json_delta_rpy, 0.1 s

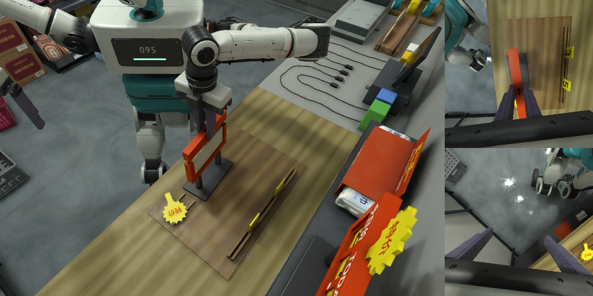R 382 -335 261, 0 0 -100, 0 100 0, 128. L 392 180 240, -1 0 -100, 53 85 0, 19. Base. Camera 868 224 796, -60 0 -80, 0 100 0

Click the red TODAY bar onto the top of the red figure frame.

{"left": {"position": {"x": 0.3, "y": -0.2, "z": -0.7}, "grip": 0.00}}
